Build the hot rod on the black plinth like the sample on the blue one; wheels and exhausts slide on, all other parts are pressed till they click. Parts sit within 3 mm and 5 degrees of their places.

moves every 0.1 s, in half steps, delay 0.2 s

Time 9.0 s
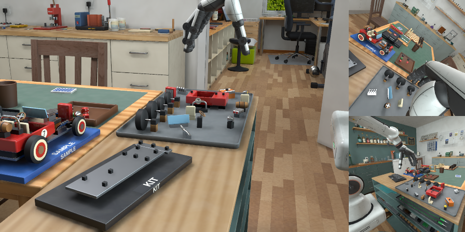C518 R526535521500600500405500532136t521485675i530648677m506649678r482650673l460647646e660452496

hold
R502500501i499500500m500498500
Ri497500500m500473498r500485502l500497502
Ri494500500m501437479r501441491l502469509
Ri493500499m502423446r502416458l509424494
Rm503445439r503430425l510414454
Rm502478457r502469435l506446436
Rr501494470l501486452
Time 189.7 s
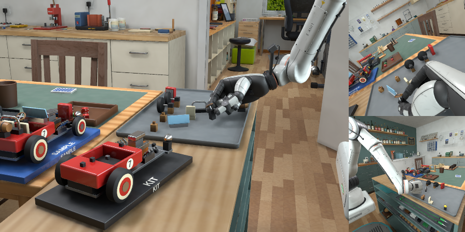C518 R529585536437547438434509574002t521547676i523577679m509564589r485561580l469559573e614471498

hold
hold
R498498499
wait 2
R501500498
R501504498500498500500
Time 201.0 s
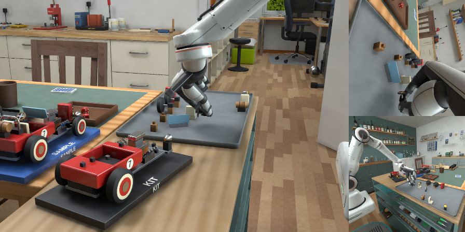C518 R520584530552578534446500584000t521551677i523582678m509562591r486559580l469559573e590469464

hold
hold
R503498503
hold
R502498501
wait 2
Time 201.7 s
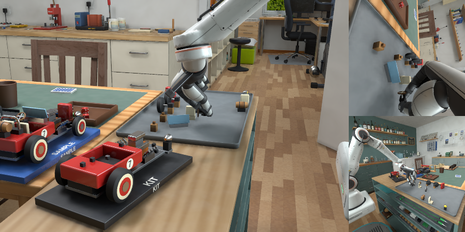C518 R520584530552578534446500584001t521551677i523582678m509564589r485561580l469559572e590469464

R504498501498500506500
R506498500493500512500
R512496503485500522500
R517494505478502532500
R520492508474502543500
R520494508472502549500
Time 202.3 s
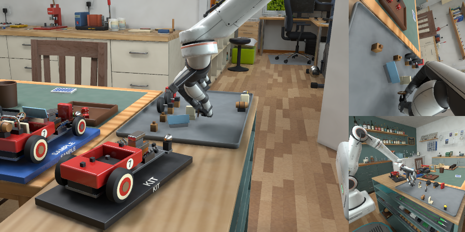C518 R521584530543586528446500584001t521551677i523582678m509564589r485561580l469559572e599465464

R522496509469502550500
R523498507470502548500
R517498505478502539500
R513498505484502528500
R509500504487500521500
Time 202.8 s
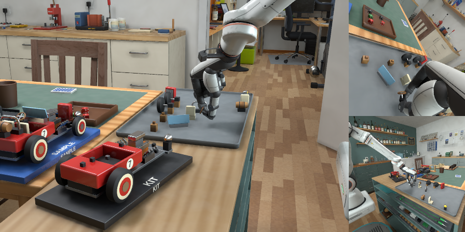C518 R524584531506600504447500585001t521551677i523582678m509564589r485561580l469559572e616460463

R510500502488500519500
R510500502488502519500
R507498503492502514500
R506500502496500509500
R502500501495500507500
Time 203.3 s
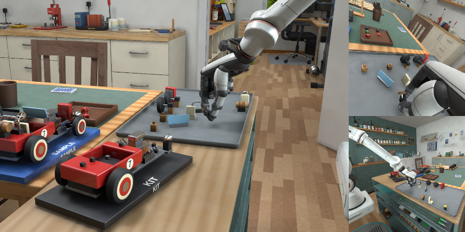C518 R525584531483598491448499585001t521551677i523582678m509564589r485561580l469559572e623459461

R502500501495500507500
R502500501495500507500
R504500500495500507500
R504500500498500506500
R502498501498500506500
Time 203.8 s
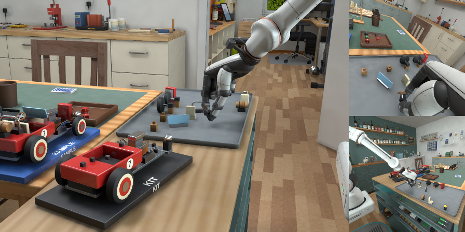C518 R526584531477596487448499586001t521551677i523582678m509564589r485561580l469559572e623459461

R502500501496500505500
R504500500495500507500
R504500500497500507500
R502498501497500507500
R502500501497500507500
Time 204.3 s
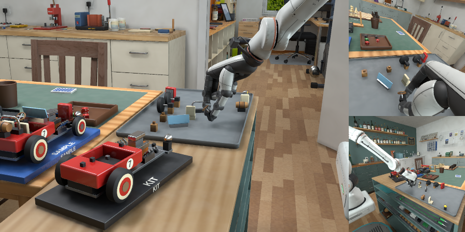C518 R526584531472595484449499586001t521551677i523582678m509564589r485561580l469559572e624459461

R504500501496500509500
R506500502494500510500
R506500500492500514500
R506502502491500516500
R507502503491500516500
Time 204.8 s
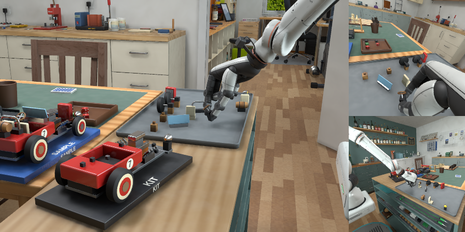C518 R527584531465591480449499586001t521551677i523582678m509564589r485561580l469559572e623459462

R507500503491500516500
R507500503491500516500
R507502503491500518500
R508506501487502523500t502514495
R510506502486502524500
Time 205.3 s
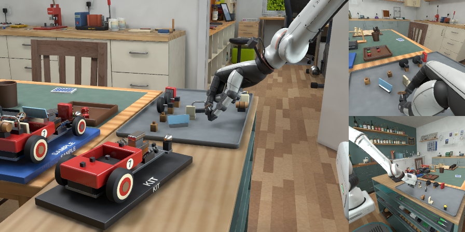C518 R528584532451583473449498586001t521551677i523582678m509564589r485561580l469559572e622460466

R509506504487502521500
R506504502492500514500
hold
hold
hold
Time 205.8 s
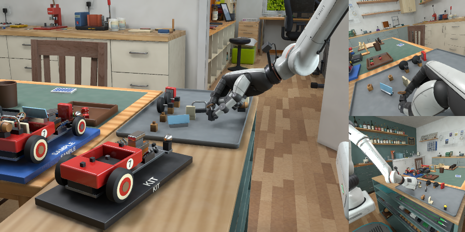C518 R529585532438571466450497587001t522551676i523582678m509564589r485561580l469559572e619461474

hold
R500498500
R500502500500502500500
R499510497502504501500
R500516496
R501514498
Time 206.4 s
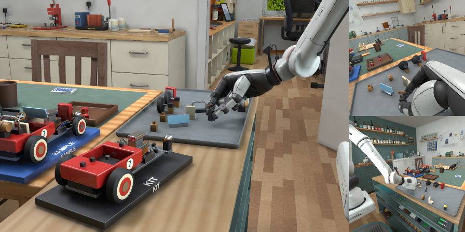C518 R529586532437570467451497587001t522551676i523582678m509564589r485561580l469559572e619461474

R500510500
R500506500
R501504498
hold
hold
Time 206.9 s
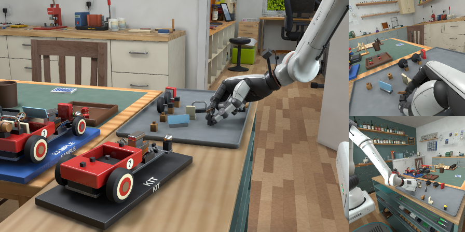C518 R528589531437570468452497587001t522551676i523582678m509564589r485561580l469559572e617462477

hold
Rt501507498i501493498
Rt500501500i500499500
Rt500499500i500501500
Rt500499500i500502500
Rt500498500i500502500
Rt500498500i499503500
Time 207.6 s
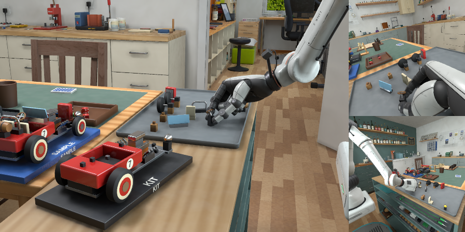C518 R528589531437570468452497587003t521549677i523583679m509564589r485561580l469559572e617462477

Rt500492500i499509500m500498506r500499502l501497503
Rt500487500i499513499m500499505r500497509l500498504
Ri499512499m499498510r500499507l501497508
Rm499500506r500499504l500500505
Rm500501506r500500503l501500503
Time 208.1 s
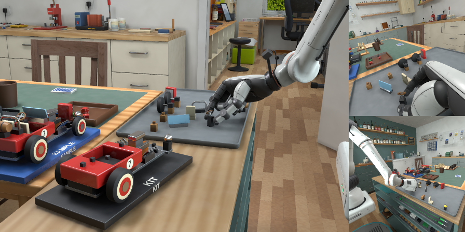C518 R528589531437570468452497587019t521539677i522594678m509563594r486558585l469557576e617462477

Rm500500503r500500503l501500502
Rm500500503r500500503l501500502
Rm500500503r500500503l500500502
Rm500500503r500500503l500500502
Rm500500503
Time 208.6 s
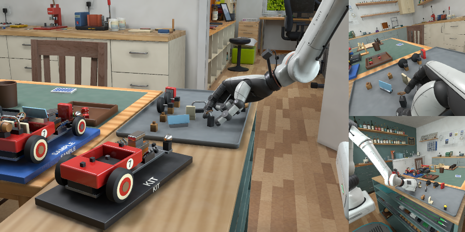C518 R528589531437570468452497587025t521535677i521600678m509562602r486558591l469556582e617462477

Rr500499502l501499502
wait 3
R502498501
hold
R500492500
R500478500
R501468498t500502500
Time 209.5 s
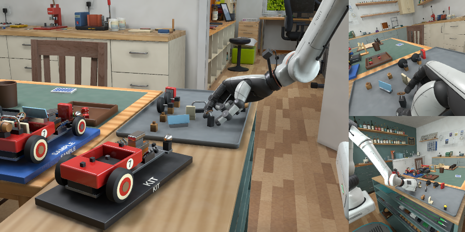C518 R529589532437570468452497587025t521535677i521600678m509562605r486557594l470555585e617462476

R501462498t501506499i501495499m500500499r500500498l500500499
R500462500t500501500i500499500m500500501r500499500l501500500
R500464500t500505499i500495499m500500499r500500499l500500499
R501470498499504497500t499497501i499501501m500500501r500500501l500500501
R499480497499508491500
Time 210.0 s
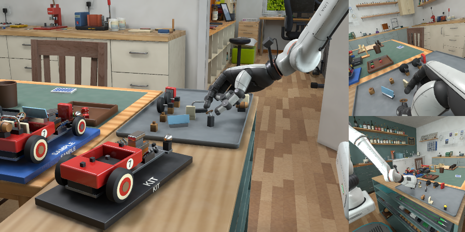C518 R529579532437570468452497588020t522538676i522597677m509562605r486557593l470555584e622460468

R497488497496510488500
R496492499496510488500
R498494499499510487500
R498494499499510487500
R499494497497508486500
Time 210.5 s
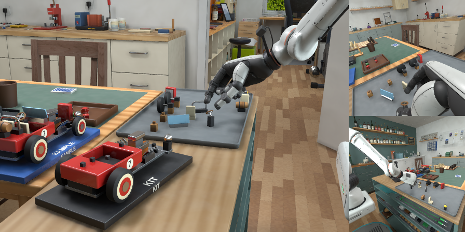C518 R528576531441576472460503592023t521536677i521599678m509562605r486557594l469555585e627459460

R498494499497508486500
R498496499499510487500
R501496498499510487500
R501496498500510489500
R497496501501510492500
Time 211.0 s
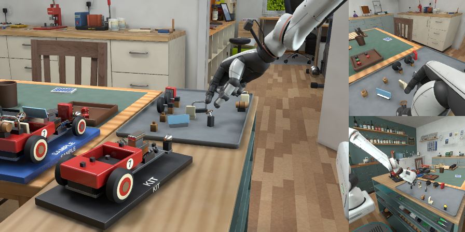C518 R528575531449582475469510595023t521535677i521599678m509562605r486557594l469555585e629459456

R497498501500506494500
R500498500500504496500
R501500498
hold
hold
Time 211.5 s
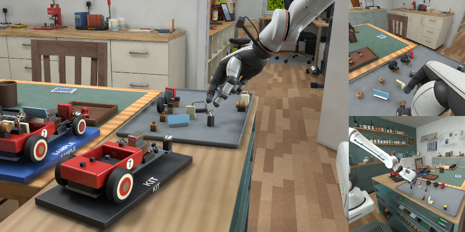C518 R528575531452585478475511596023t521535677i521599678m509562605r486557594l469555585e630459455

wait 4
R501500498501504498500
R500498500501506496500
R500496500502506494500
R500498500500506494500
R498498499500506494500
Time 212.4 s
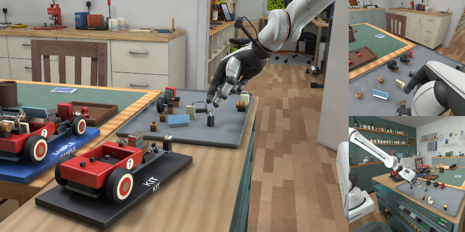C518 R528575531453586480478511597023t521535677i521599678m509562605r486557594l469555585e631459455

R498498499500506494500
R500496500501508492500
R500496500502512490500
R498496499503516488500
R496496499504520484500
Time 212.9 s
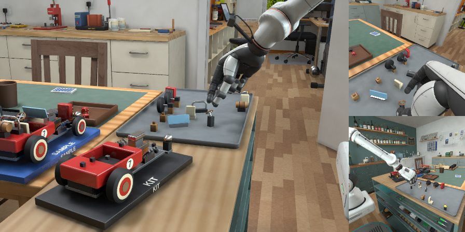C518 R528575531458589483486511598023t521535677i521599678m509562605r486557594l469555585e631459455

R496496499505522483500
R496496499505522483500
R496496499502522484500
R494494498500524483500
R494496498500522483500
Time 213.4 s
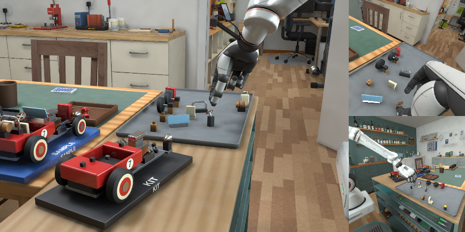C518 R527574532468595494507508599023t521535677i521599678m509562605r486557594l469555585e626459457

R494498498500522483500
R496498499500524483500
R496498499498522484500
R496498500498522484500
R496498500498524484500
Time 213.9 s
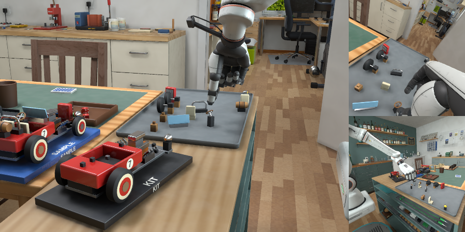C518 R527573532483598501530505595023t521535677i521599678m509562605r486557594l469555585e615460462

R494498500496532479500
R493496501493542474500
R493496501495546481500
R496498500498546488500
R500496500501540498500
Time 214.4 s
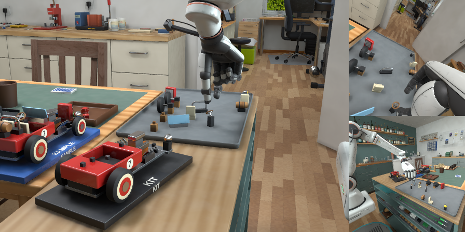C518 R526572532501600500559499581023t521535677i521599678m509562605r486557594l469555585e596466468

R500496500500534504500
R502494501500522504500
R502494501500512504500
hold
hold
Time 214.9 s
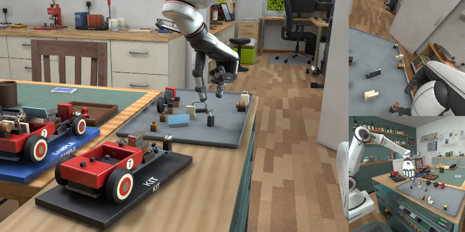C518 R525571532502600500580499560023t521535677i521599678m509562605r486557594l469555585e590469471

hold
R503510499498496499500
R501522498498490499500
R501528498499490502500
R501526498499492502500
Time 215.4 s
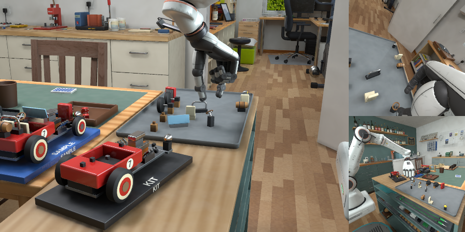C518 R526572532501600500580500560023t521535677i521599678m509562605r486557594l469555585e590469471

R503526499
R503528499500498500500
R502524501
R502518501
R503512499
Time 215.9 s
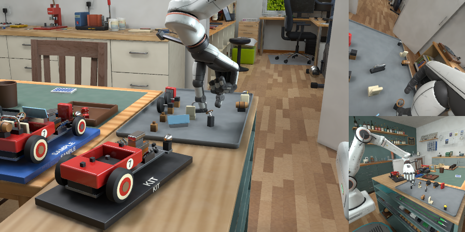C518 R525579532500600499577500564023t521535677i521599678m509562605r486557594l469555585e589470472

R503508499
hold
hold
Rt500505500i500496500
Rt500507500i500494500
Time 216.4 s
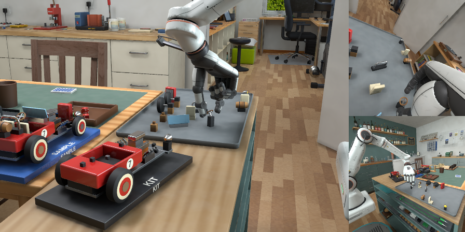C518 R525583532500600499577500564023t521535677i521599678m509562605r486557594l469555585e588471472

Rt500507500i500494500
Rt500506500i500493500
Rt500506500i500493500
Rt500506500i500493500
Rt500502499
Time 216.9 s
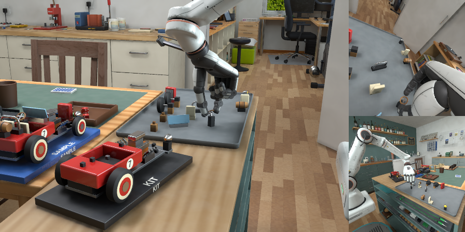C518 R525583532500600499577500564009t521545677i522590679m509562605r486557594l469555585e588471472

Rt501506498i501493498m500500499r500500499l501500499
Rt501511496i502489496m500500496r500500496l501501496
Rt501516495i502486495m500499495
Rm500500495r500500496l501501496
R502494501t501515496m500500495r500500496l501501496
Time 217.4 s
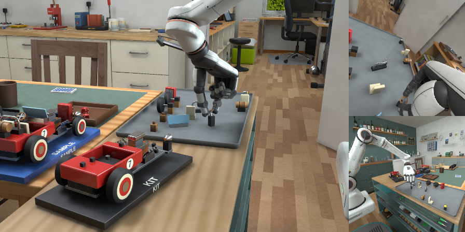C518 R525583532500600499577500564006t521546676i522587678m509562602r486557591l470556582e588471472

R502488501t501514496m500500496r500500496
R500480500m500500496r500501496l500501497
R501476498m500500496r500501496l500501497
R503470499
R503470499m500500496r500501496l500501497
